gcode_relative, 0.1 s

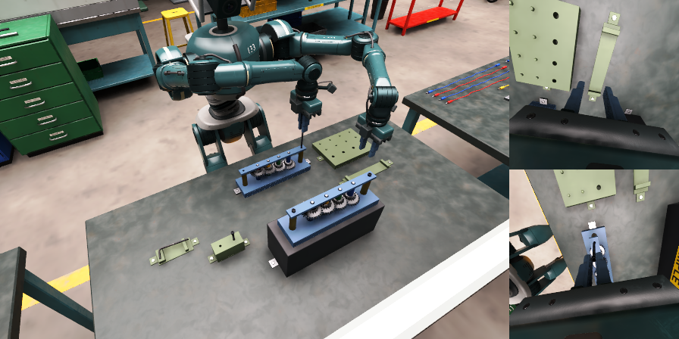R 390 111 188, 0 -1 -100, 100 1 0, 9. L 537 282 118, -1 1 -100, 100 -1 -1, 36. Base. Camera 1007 -358 779, -64 28 -72, 46 89 -6

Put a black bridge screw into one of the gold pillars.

T1 G91 G1 X-0.9 Y0.0 Z-3.4 A0.0 B0.0 C0.0 S0.0
